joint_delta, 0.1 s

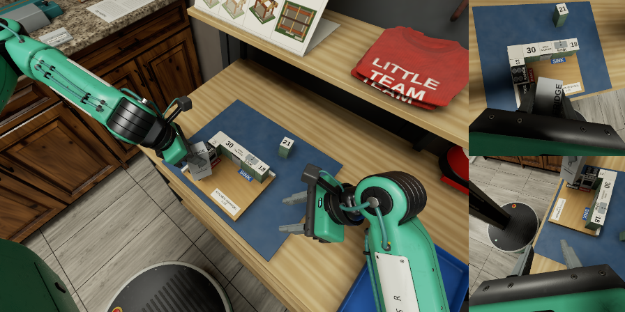R joints 53 36 -45 104 -83 99 -60, 516 -119 199, -29 50 -82, 86 50 0, 52. L joints 91 53 -100 134 59 -67 68, 494 155 176, 42 -22 -88, -35 -94 7, 38. Torso joints 585. Base. Camera 344 -157 691, 35 39 -85, 69 -72 -5

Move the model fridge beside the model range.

L480519500516459470584489 B500500500
